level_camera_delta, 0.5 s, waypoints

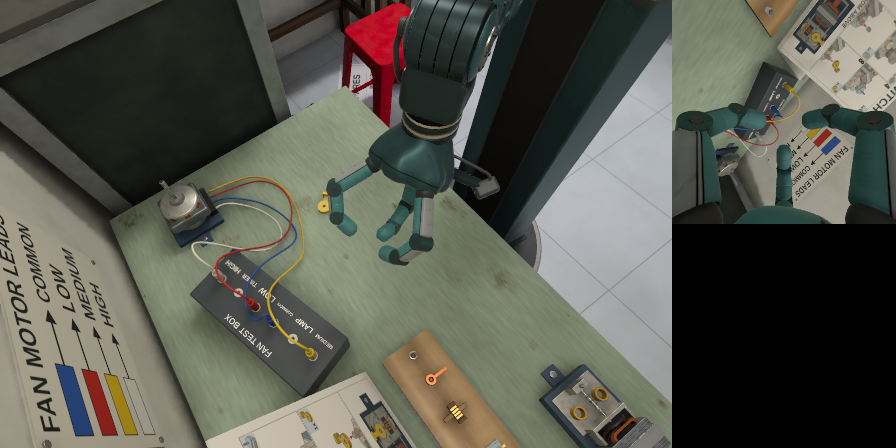R -2 441 202, -46 68 -57, -43 -73 -52, 45, tips 0 -31 136, 27 15 136, -27 15 136. Base. Camera 623, -9 88 46, 100 10 0

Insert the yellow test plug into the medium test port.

done
